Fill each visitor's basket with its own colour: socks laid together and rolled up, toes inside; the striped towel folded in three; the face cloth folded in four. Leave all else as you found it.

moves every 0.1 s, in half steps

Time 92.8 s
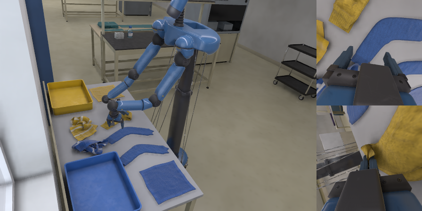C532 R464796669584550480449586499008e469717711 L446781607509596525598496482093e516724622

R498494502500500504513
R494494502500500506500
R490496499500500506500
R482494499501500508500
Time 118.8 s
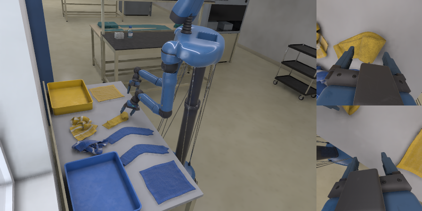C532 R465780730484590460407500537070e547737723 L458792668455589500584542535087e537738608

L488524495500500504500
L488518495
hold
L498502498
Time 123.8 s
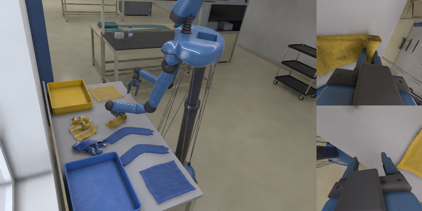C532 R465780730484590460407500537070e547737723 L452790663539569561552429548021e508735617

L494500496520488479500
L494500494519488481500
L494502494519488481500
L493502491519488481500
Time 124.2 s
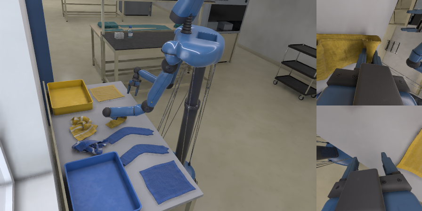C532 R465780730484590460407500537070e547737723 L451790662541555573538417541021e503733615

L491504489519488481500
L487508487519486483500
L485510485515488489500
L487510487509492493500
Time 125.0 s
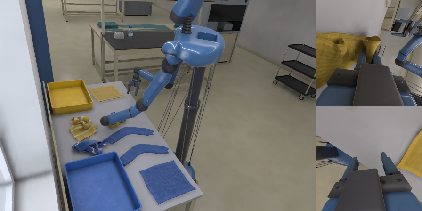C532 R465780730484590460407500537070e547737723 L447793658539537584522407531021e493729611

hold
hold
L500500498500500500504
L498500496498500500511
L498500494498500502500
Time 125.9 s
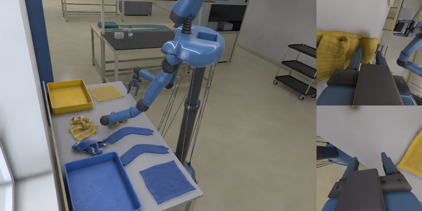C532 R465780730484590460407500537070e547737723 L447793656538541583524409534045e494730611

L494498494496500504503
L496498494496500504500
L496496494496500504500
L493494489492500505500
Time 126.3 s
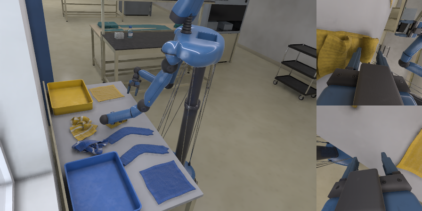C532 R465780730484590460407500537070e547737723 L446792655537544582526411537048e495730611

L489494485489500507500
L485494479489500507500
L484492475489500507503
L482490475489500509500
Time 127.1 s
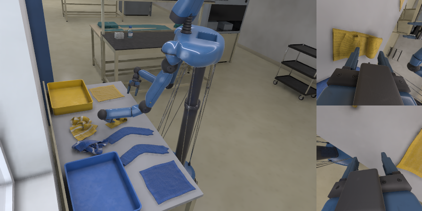C532 R465780730484590460407500537070e547737723 L439788645530563572537423552057e498732610

L496490494481500515507
L498490498479500517500
L498490498477500516506
L498488498475500516500
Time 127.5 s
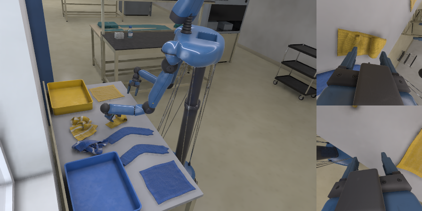C532 R465780730484590460407500537070e547737723 L438786644521578560545438565070e505734612

L500488500475500518507
L502486502477500518500
L502486502477500516503
L504488502481500513500
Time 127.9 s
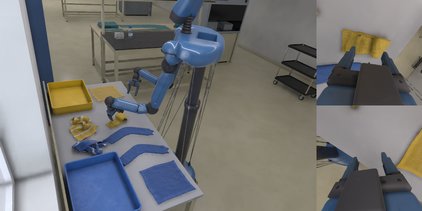C532 R465780730484590460407500537070e547737723 L438783645510589544552458574080e512736614

L504492504487500509500
L502496502494500506500
hold
L500500500
hold
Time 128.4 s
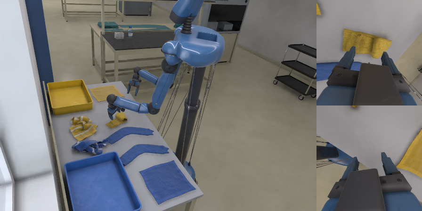C532 R465780730484590460407500537070e547737723 L439782645507591540553463576080e514736615

L500500502498502500503
L505500508494502504500
L511500517489502507505
L516500525485504513500
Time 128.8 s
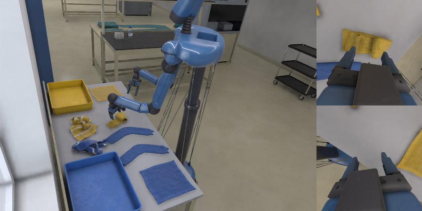C532 R465780730484590460407500537070e547737723 L440782646506593537555466576080e516737615

L518498531479506517507
L522498534477506518500
L520498532479504518503
L520500528479504518500
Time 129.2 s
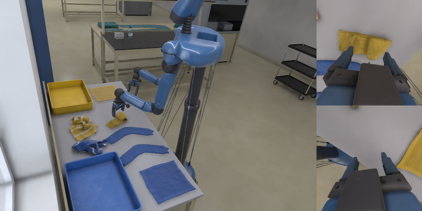C532 R465780730484590460407500537070e547737723 L444782653495597522561486578092e523738616

L518500527477506518500
L520502528477506518500
L520502526479504518500
L522510526479502518500
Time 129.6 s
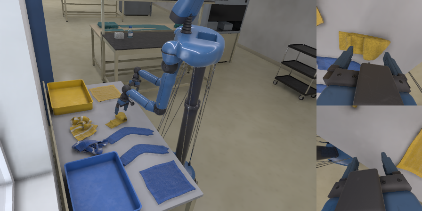C532 R465780730484590460407500537070e547737723 L448783660480598503564511576092e527738616

L522518526477500518500
L518524521477500518500
L515528517479500518500
L507530509485500513500
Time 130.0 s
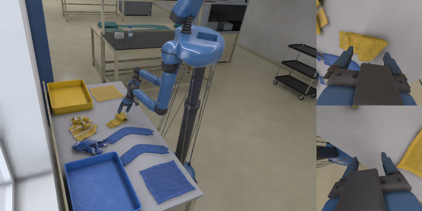C532 R465780730484590460407500537070e547737723 L452787664467594488562531573092e529738617

L502530500491500507500
L498530496496500506500
L494528494496500504500
L493522491
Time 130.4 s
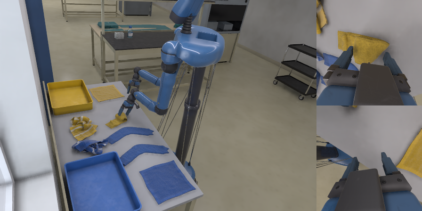C532 R465780730484590460407500537070e547737723 L452794664461590481559540570092e529738617

L493516491
L496510496
L500502498
hold
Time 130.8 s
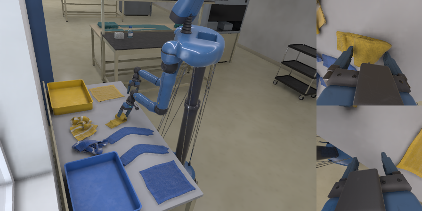C532 R465780730484590460407500537070e547737723 L451797663461590481559540570092e529738617

hold
L500500500500500502489
L498502500
L498504498500500500477
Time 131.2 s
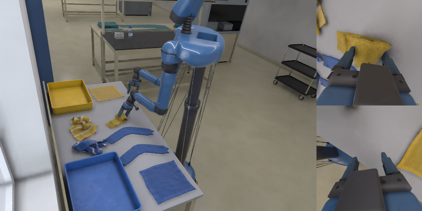C532 R465780730484590460407500537070e547737723 L451797663461590481559541570075e529738617

L498506498
L498506498500500500490
L498506496500500500490
L498504496500500500490
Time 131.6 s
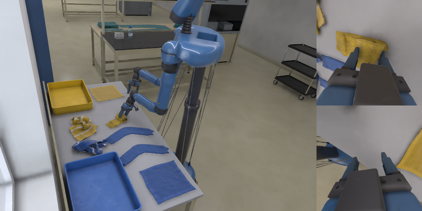C532 R465780730484590460407500537070e547737723 L450798662461590481559541570059e529738617

L498504496500500500490
L498506498500500500490
L498506498500500500490
L498504498500500500490
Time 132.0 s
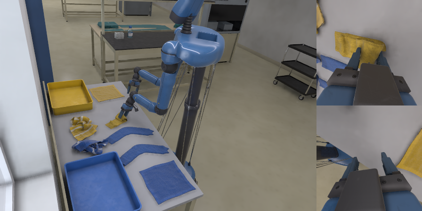C532 R465780730484590460407500537070e547737723 L450799662461590481559541570049e529738617

L498504498
L498502498500500500490
hold
hold
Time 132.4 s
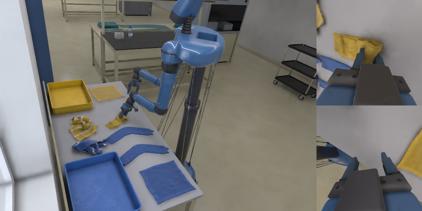C532 R465780730484590460407500537070e547737723 L450800662461590481559541570031e529738617

L500502500500500500497
hold
hold
hold
L500500500500500498497
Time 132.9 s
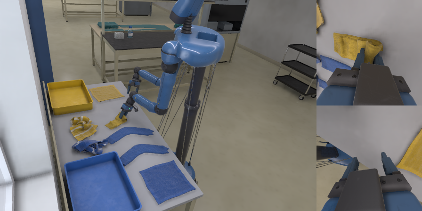C532 R465780730484590460407500537070e547737723 L450800662461590481559540570027e529738617

L502500500502500498494
L500498500502500498500
L500498498504500494500
L500496500513500489500
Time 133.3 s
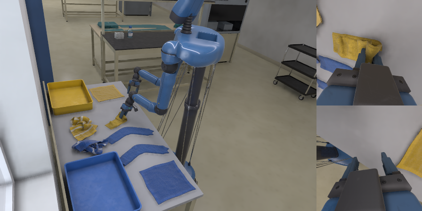C532 R465780730484590460407500537070e547737723 L450799662463591483560538571024e529738617

L502494500521498483500
L500490500524498480500
L498486500526500480500
L498484498526500480500
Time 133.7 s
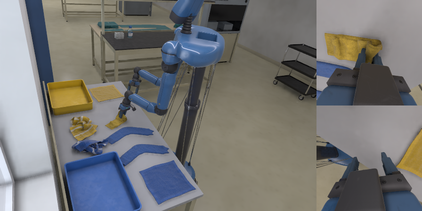C532 R465780730484590460407500537070e547737723 L450797661478598501564513576023e529738616

L498482496524498480500
L498484498524498480500
L498486498524498480500
L498488496524498480500
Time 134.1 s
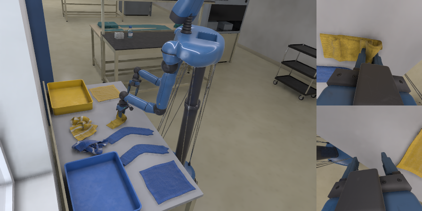C532 R465780730484590460407500537070e547737723 L450794661492598517563492577023e526738616

L496488496526498480500
L496488496525498482500
L496488494523498482500
L497488492524498480500
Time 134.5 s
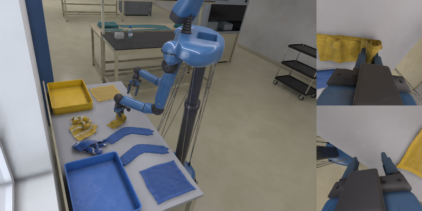C532 R465780730484590460407500537070e547737723 L449791660505593535559469575023e522738616

L496488494526498480500
L496488494526498480500
L497490492524498480500
L495492492523498482500
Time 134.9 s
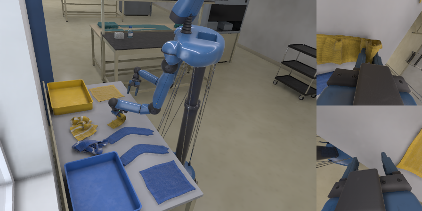C532 R465780730484590460407500537070e547737723 L448789658518583552551447567023e516737616

L495494492525498482500
L495496492525498482500
L495498492525498482500
L497500492526498480500
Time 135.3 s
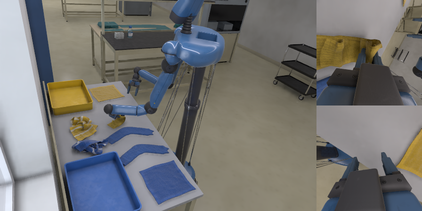C532 R465780730484590460407500537070e547737723 L447788656529566569540426554023e509735614

L495500490523496482500
L493500487523496482500
L493504487525498482500
L491508483523498484500
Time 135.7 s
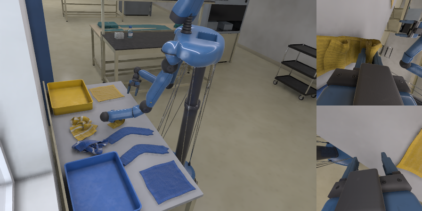C532 R465780730484590460407500537070e547737723 L445789653536547581527412539023e500732611

L487512479519498487500
L487514479513498491500
L491514483506498494500
L497508492502500496500
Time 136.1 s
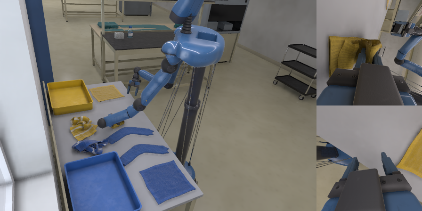C532 R465780730484590460407500537070e547737723 L443792649537537585521407531023e488727608

L500502498
hold
hold
hold
hold
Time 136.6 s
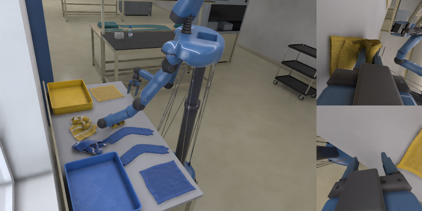C532 R465780730484590460407500537070e547737723 L443792649537537585521407531023e487726608

L498500496
L496500494
L493502489500502500500
L493502487500504500500
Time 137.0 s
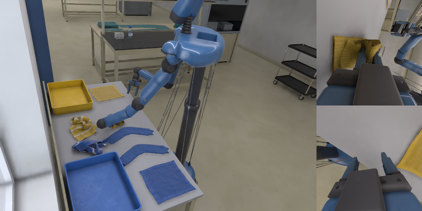C532 R465780730484590460407500537070e547737723 L442792648538537585521407531023e484724607

L491502485
L493502485500502500500
L495500488500502500500
L497500492500502500500
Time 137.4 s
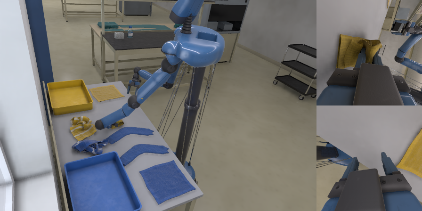C532 R465780730484590460407500537070e547737723 L440793645540537584521407530023e478719605

L498500496
hold
hold
hold
L500500500498500502507
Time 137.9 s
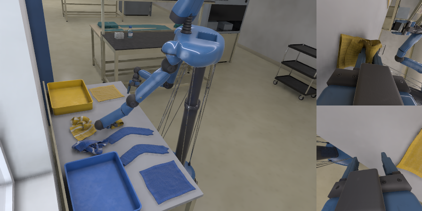C532 R465780730484590460407500537070e547737723 L440793645540537584522407530023e475718604

L500498498498500502518
L500498498496500504500
L496498496496500504524
L498498496496500504500
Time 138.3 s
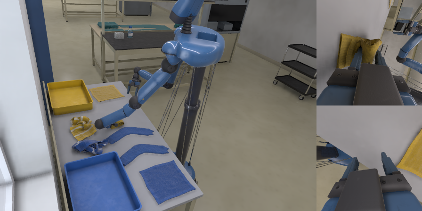C532 R465780730484590460407500537070e547737723 L440793644539540583524409533047e480721605

L496498496494500504503
L498498494494500504500
L495496492496500506500
L491496489494500506500
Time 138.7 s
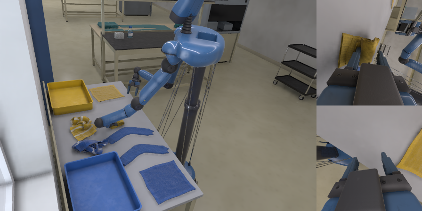C532 R465780730484590460407500537070e547737723 L439792643538545581527411537050e484724606

L487494485489500507500
L485492479487500507500
L484492475489500507503
L482492475489500509500
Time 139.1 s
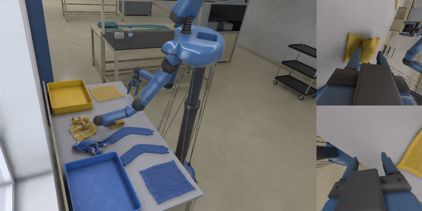C532 R465780730484590460407500537070e547737723 L436791639535552577531415543050e486725605

L482490477489500509504
L485490481489500507500
L489488485487500509508
L493488489483500511500
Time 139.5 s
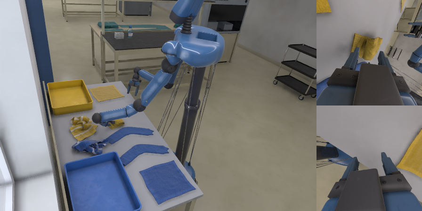C532 R465780730484590460407500537070e547737723 L432788634531562572537423551058e489727605

L498490496481500515507
L498490498479502517500
L498490498477502516506
L498488498477500516500
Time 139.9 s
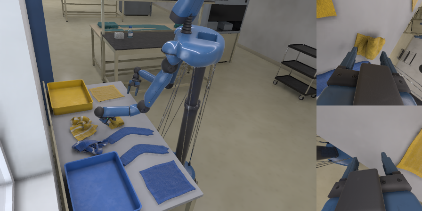C532 R465780730484590460407500537070e547737723 L431786633524575562545435561071e496731608

L500488498477500518506
L502486502477500518500
L504486504479500517503
L504488504483500513500
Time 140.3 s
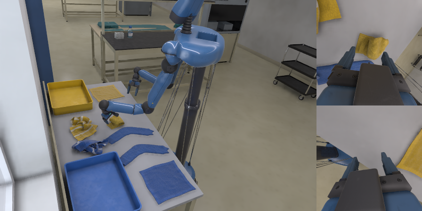C532 R465780730484590460407500537070e547737723 L432783633512588546553456572080e504734611

L502492502487500509500
L500496502494500506500
L502500502498500502500
hold
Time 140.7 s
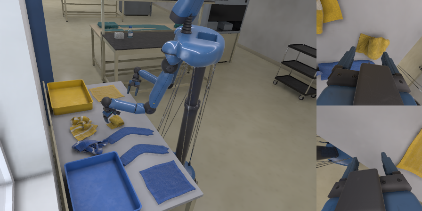C532 R465780730484590460407500537070e547737723 L432782634508591540555463575080e507735612

hold
L506500506496502504500
L511500515489504509506
L518502523483506513500
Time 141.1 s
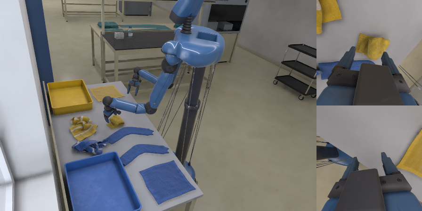C532 R465780730484590460407500537070e547737723 L433782635505593536557467575080e510735613

L522502528479508517510
L524502528477508518500
L522502528477508518513
L522504526479508518500
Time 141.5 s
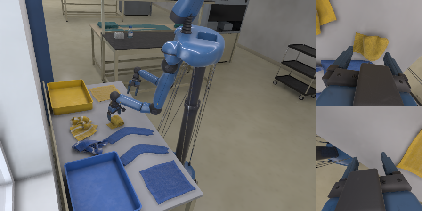C532 R465780730484590460407500537070e547737723 L438783641494598519564489576094e519737616

L522506526479506518500
L522514526479504518500
L522520526481502519500
L521526520481500519500
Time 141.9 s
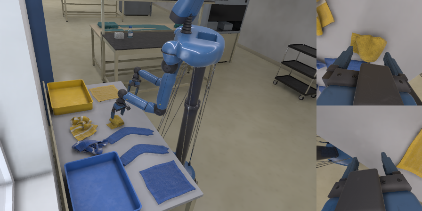C532 R465780730484590460407500537070e547737723 L443786647481598504567510574094e528738615

L513530513483500519500
L508532507487500513500
L502530500
L498532498498500502500
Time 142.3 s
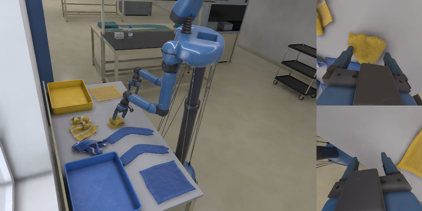C532 R465780730484590460407500537070e547737723 L445792649471596494565524572094e531738614

L496532496498500502500
L496526496
L496518496
L498508498500500502500
